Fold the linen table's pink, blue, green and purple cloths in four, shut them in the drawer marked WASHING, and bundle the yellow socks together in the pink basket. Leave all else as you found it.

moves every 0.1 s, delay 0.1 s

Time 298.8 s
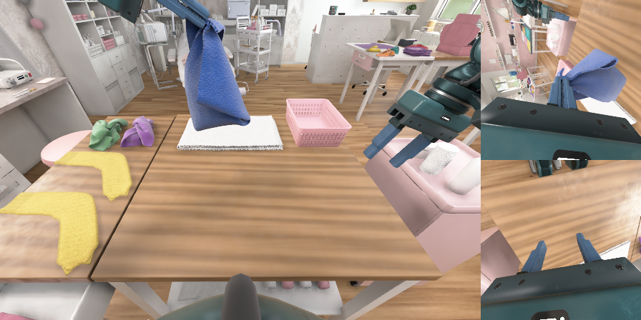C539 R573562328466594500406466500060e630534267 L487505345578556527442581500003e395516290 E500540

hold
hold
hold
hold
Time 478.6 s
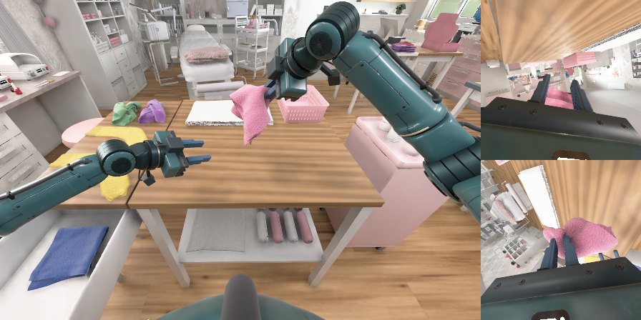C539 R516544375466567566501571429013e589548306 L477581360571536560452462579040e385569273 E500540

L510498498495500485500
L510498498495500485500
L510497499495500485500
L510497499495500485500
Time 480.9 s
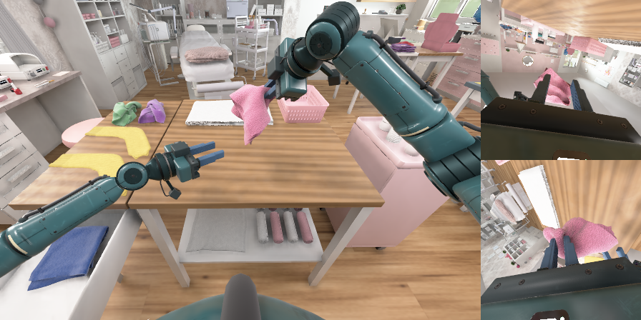C539 R516544375466567566501571429013e589548306 L486579358581509557442500582040e392583270 E500540

L499500500e516524490
Le519525490
Le521525491
L500501500500500500490e522523491
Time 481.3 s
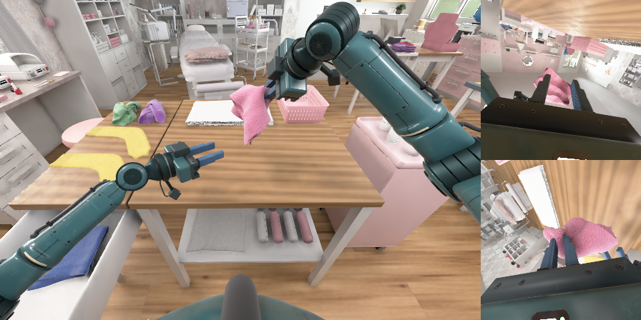C539 R516544375466567566501571429013e589548306 L486579358581509557442500582040e399593266 E500540

L500501498503498500500e515517490
L500501496506497501500e506510489
L501500493510495502500
L502499490513494502500
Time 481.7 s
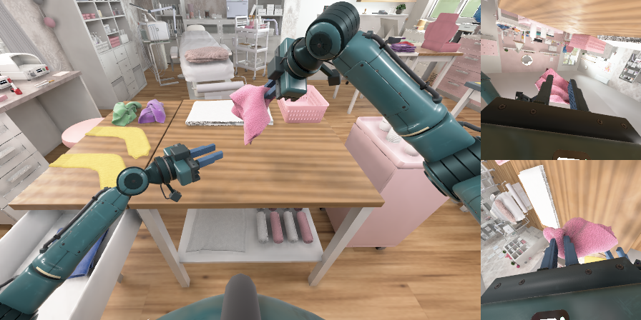C539 R516544375466567566501571429013e589548306 L486579357579505561439492579030e404598262 E500540

L503500489515493502500
L503500490515493502500
L504500491515493503500
L504500491515493503500
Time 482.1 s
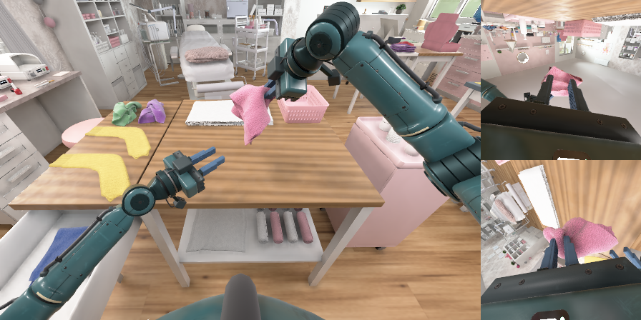C539 R516544375466567566501571429013e589548306 L487579352572493569433473569030e406603255 E500540

L504500492514493502500
L503500493514493502500
L504500494514493502500
L504501494515493503500
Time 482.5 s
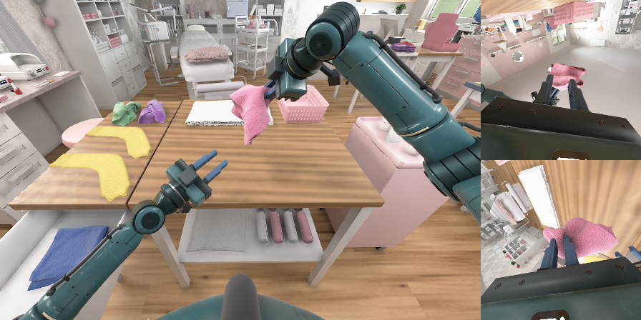C539 R516544375466567566501571429013e589548306 L489579349566480573427457554030e408605250 E500540

L505501496515493503500
L504500497514493502500
L505499498514493502500
L505500499514493503500
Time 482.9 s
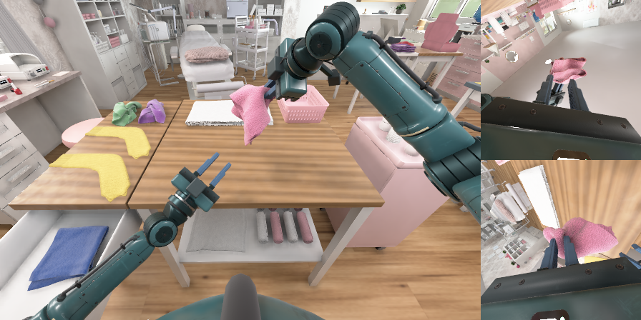C539 R516544375466567566501571429013e589548306 L491579347559467573425445536030e409605251 E500540

L505500499512491503500
L505499500510488503500
L505498500509487503500
L505497500509487504500
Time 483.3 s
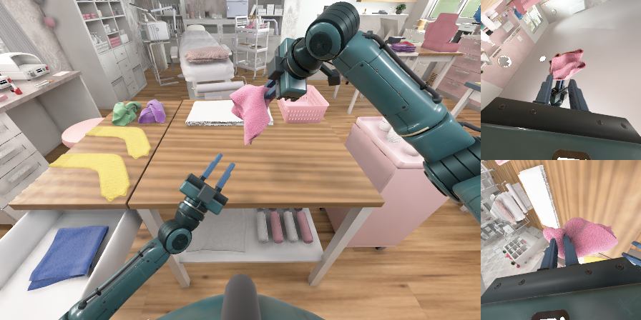C539 R516544375466567566501571429013e589548306 L494578347549457576424437514030e418610248 E500540

L505496500510487504500
L506495501510487503500e525507497
L507495501509488503500
L507494501509488503500
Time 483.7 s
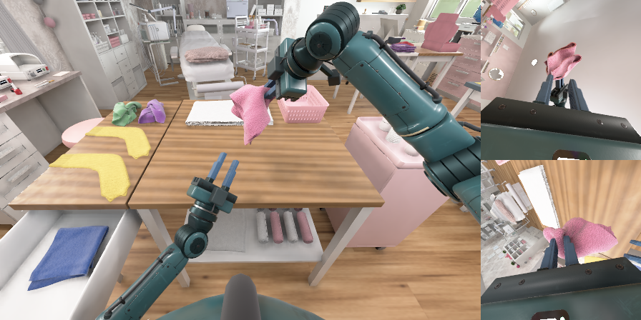C539 R516544375466567566501571429013e589548306 L496576348538448577427432490030e429614246 E500540

L507493501509487503500
L508492501509487503500
L508492501509487503500
L508492502510488504500
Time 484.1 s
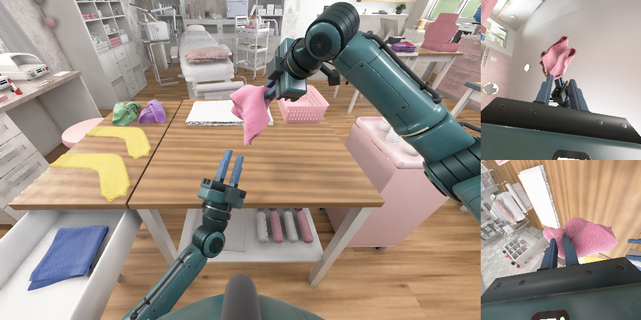C539 R516544375466567566501571429013e589548306 L500573348526439575434432467030e441615247 E500540

L506494502508490503500
L505495501505493502500
L502497501502496501500
L501499500501499500500
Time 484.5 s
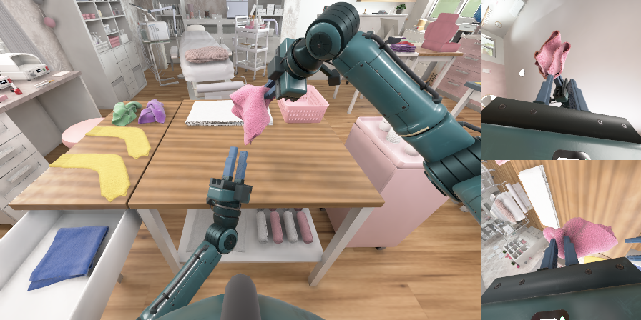C539 R516544375466567566501571429013e589548306 L502570349520433572441433454030e446615248 E500540

L500500500
hold
hold
hold
L501499502
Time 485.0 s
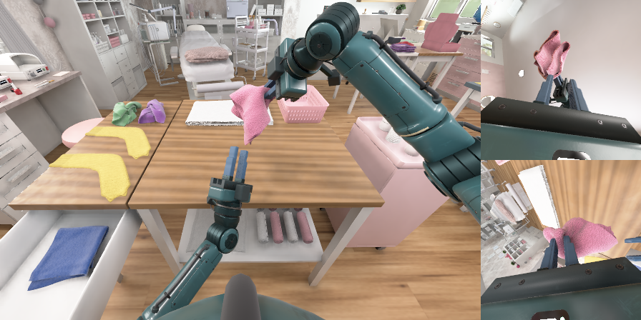C539 R516544375466567566501571429013e589549306 L502570349520433571441434454030e446615249 E500540

L503498505
L504496507
L504494509
L504493509
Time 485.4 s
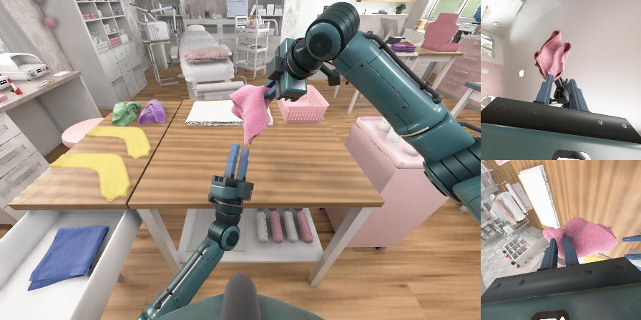C539 R516544375466567566501571429013e589549306 L503569351520433571441434454030e448614251 E500540

L503493509
L503492508
L502491508
L501493506
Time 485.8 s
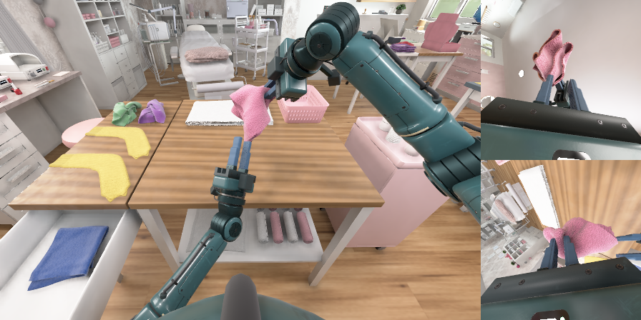C539 R516544375466567566501571429013e589548306 L505566355520433571441434454030e450613255 E500540

L500495504
hold
hold
hold
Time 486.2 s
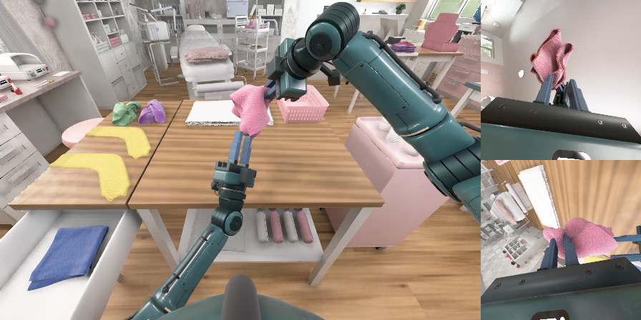C539 R516544375466567566501571429013e589549306 L505564356520433571441434454030e451613255 E500540

hold
L501500500500500500470
L502500501
hold
L501500500
hold
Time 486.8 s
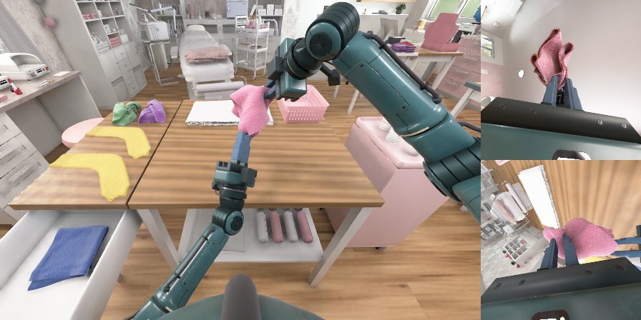C539 R516544375466567566501571429013e589549306 L505564356520433571441434454006e451613256 E500540

hold
hold
hold
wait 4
L499502497500500501530
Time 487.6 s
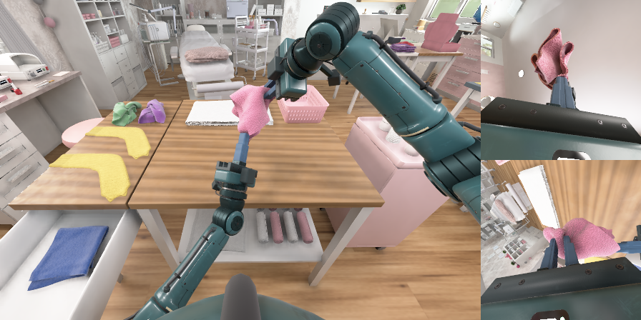C539 R516544375466567566501571429013e589549306 L505564356520433571441434454000e451613256 E500540

L497504494
L495506491
L494507489e489503493
L494508488e488503492
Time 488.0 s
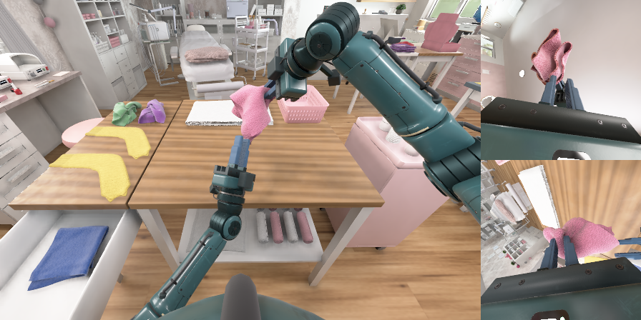C539 R516544375466567566501571429013e589549306 L503567353520433572441433454028e448614253 E500540

L494507489e491503491
L496506491e494502492
L497504493e496501494
L498502496e498500497
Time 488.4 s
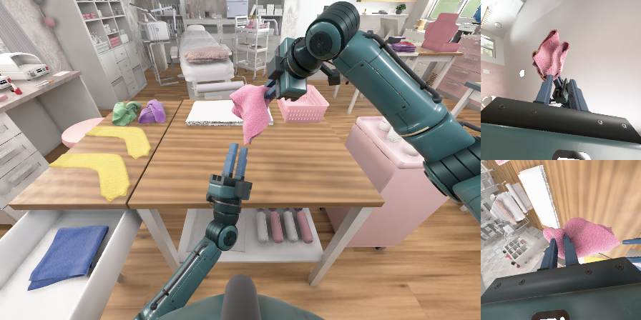C539 R516544375466567566501571429013e589548306 L501569349520433572441433454030e445615249 E500540

Le499500499
hold
hold
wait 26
L501503502501500500494
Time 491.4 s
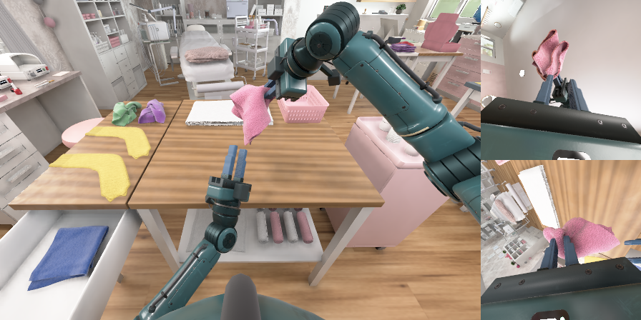C539 R516544375466567566501571429013e589548306 L501569348520433571441433454030e445615249 E500540

L502506503
L503508505
L505508507
L505507509
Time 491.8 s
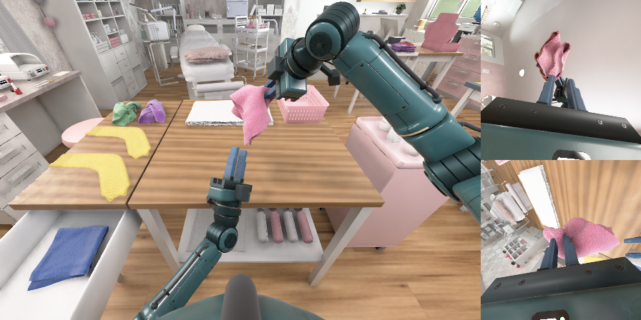C539 R516544375466567566501571429013e589548306 L502572350520432571441434454024e446614251 E500540

L505506511
L505501511
L505496511
L504493511
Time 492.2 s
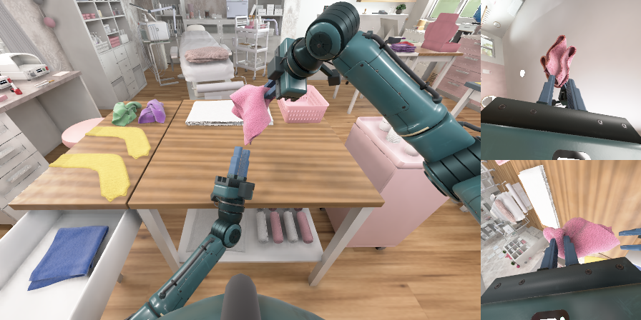C539 R516544375466567566501571429013e589548306 L505573354520432571441434454024e448613256 E500540

L502492510
L501490509
L501490508
L501491506
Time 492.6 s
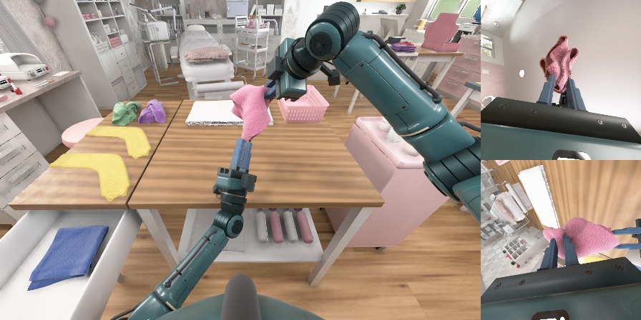C539 R516544375466567566501571429013e589548306 L505569359520432571441434454024e450612259 E500540

L500494504
L500497502
hold
hold
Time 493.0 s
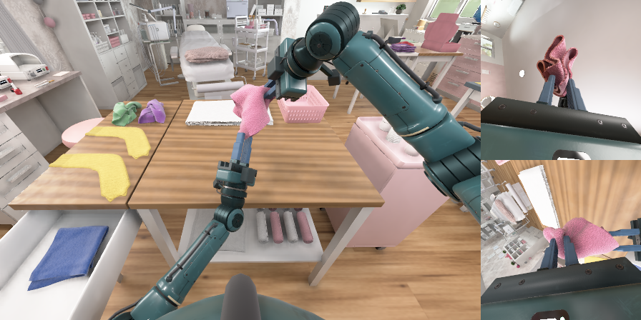C539 R516544375466567566501571429013e589548306 L506567360520432571441434454024e450611260 E500540

hold
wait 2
L500500500499500499490
L501501500499500499490
L501501500499500499490
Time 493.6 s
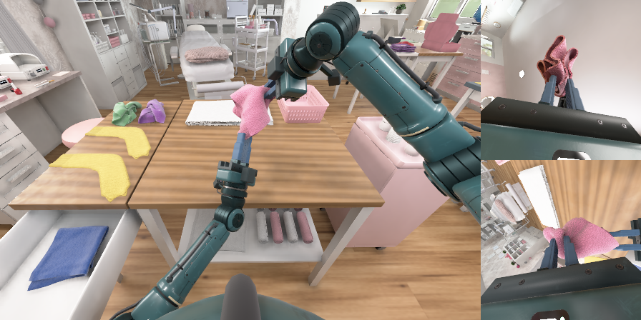C539 R516544375466567566501571429013e589548306 L506568360520433571441434454014e451611260 E500540

L501500500500500500493
L500500500500500500494
hold
hold
hold
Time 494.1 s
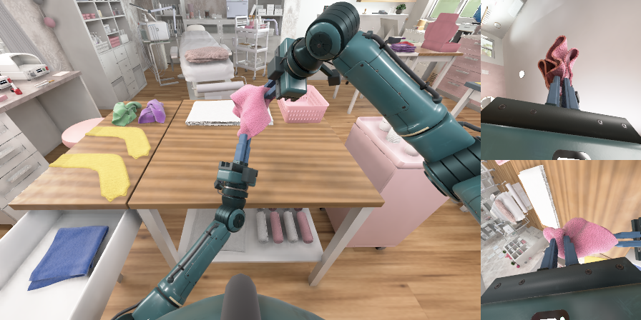C539 R516544375466567566501571429013e589548306 L506568360520433572441434455007e451612260 E500540

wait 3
Le494499505
L500499500e486497511
Le481495516
Le480493518
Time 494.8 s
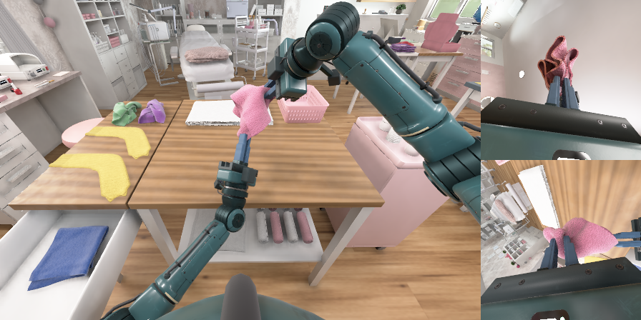C539 R516544375466567566501571429013e589548306 L506568360520433572440434454007e446610263 E500540

L501500501e480492519
L501500501500501500500e481490520
Le481488521
Le482487521
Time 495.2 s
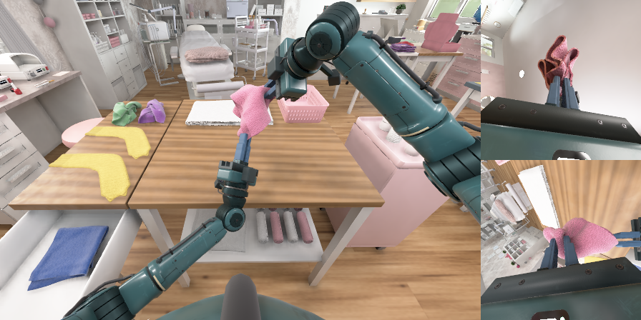C539 R516544375466567566501571429013e589548306 L506568360520433571440434455007e438606272 E500540

L500501498e487491514
L499503495e493497504
L496504493499501501500
L493503491497502501500
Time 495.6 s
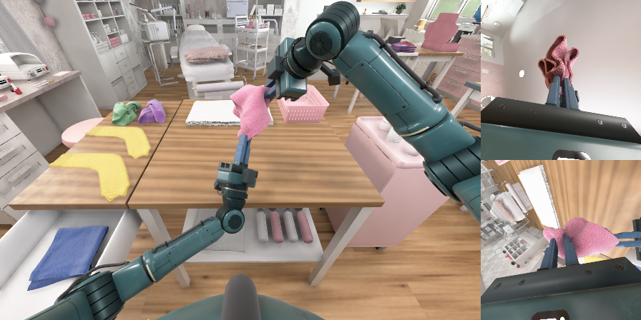C539 R516544375466567566501570429013e589548306 L505569359521434572440433455007e433604274 E500540

L492501490494503501500
L491500491493504501500
L491499492492505501500
L491498493492505501500
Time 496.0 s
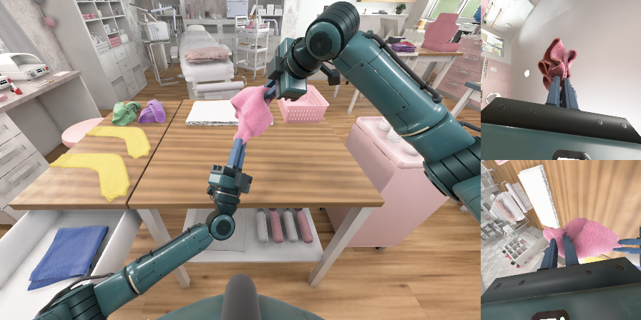C539 R516544375466567566501570429013e589548306 L501569355526441577439428466007e426606268 E500540

L492497494492505502500
L492496495492505502500
L492494496492505501500
L491492497492504501500
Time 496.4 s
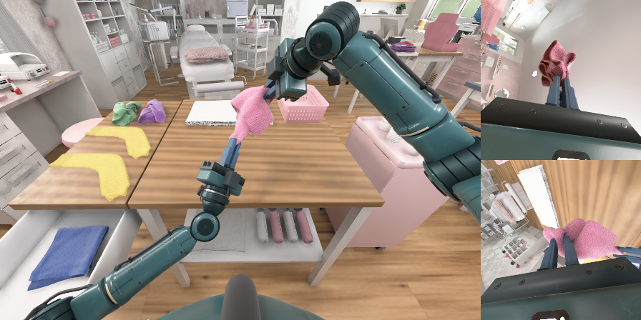C539 R516544375466567566501570429013e589548306 L498567353533452581439424479007e421606264 E500540

L493492498494504501500
L495494498496503501500
L497496499
L498498499499500500500
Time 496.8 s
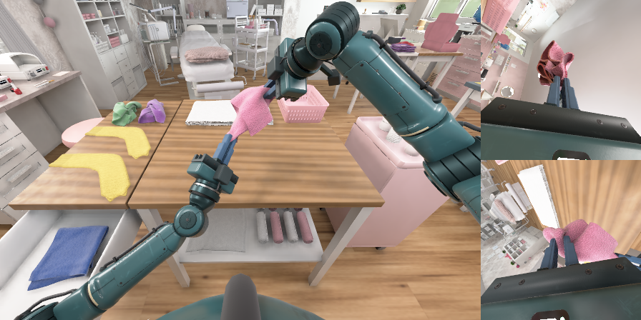C539 R516544375466567566501570429013e589548306 L496564352537458583439422487007e417606262 E500540

hold
hold
L502502502502499499500
L505502504505497499500
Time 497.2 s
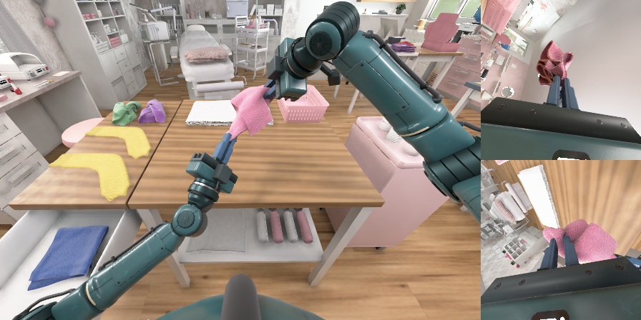C539 R516544375466567566501570429013e589548306 L496564353536457583439422486007e418606262 E500540

L507503505507495499500
L509503506509494498500
L510503507510494498500
L510502508511494499500
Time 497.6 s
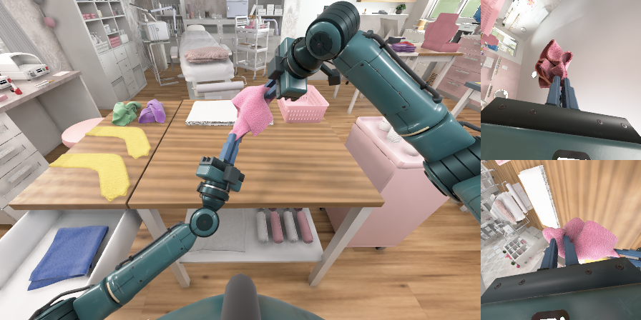C539 R516544375466567566501571429013e589548306 L499565355528446579439426471007e425607266 E500540

L510502508510494499500
L510502507510494498500
L508502505508496498500
L506502504505497499500
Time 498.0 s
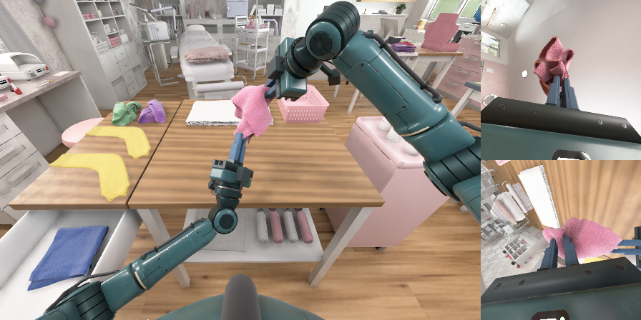C539 R516544375466567566501571429013e589548306 L504566358521434572440433457007e432605272 E500540

hold
hold
hold
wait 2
L499499499501500500512
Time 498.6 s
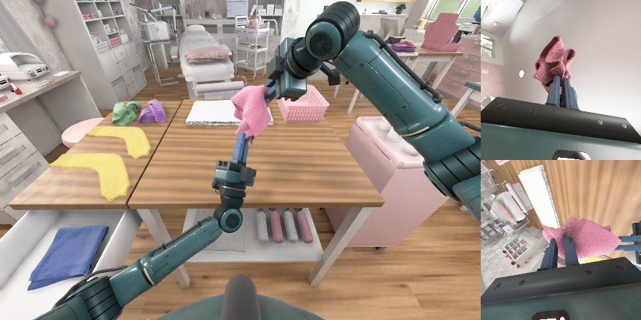C539 R516544375466567566501571429013e589548306 L504566359520433572441434455006e434605273 E500540

hold
L499499499500500501500
hold
L500500500500500500500
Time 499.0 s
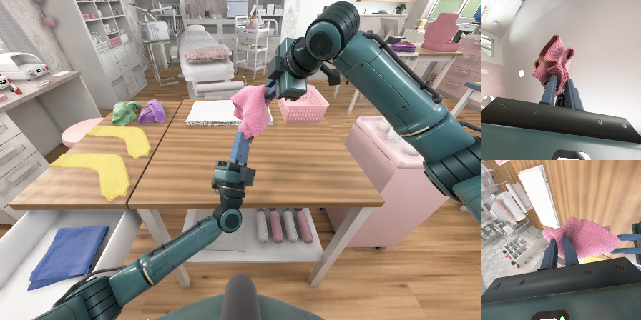C539 R516544375466567566501571429013e589548306 L504566358521433571441433454018e433605273 E500540

L500500500
hold
hold
hold
hold
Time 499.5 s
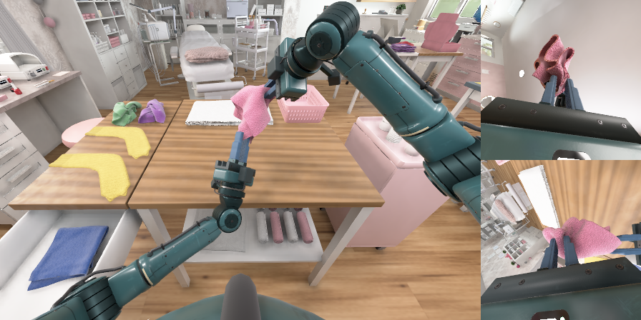C539 R516544375466567566501571429013e589548306 L504566358520433571441434454018e433605273 E500540

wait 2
L500505496
L499510493
L499513491
L499512492e497501496
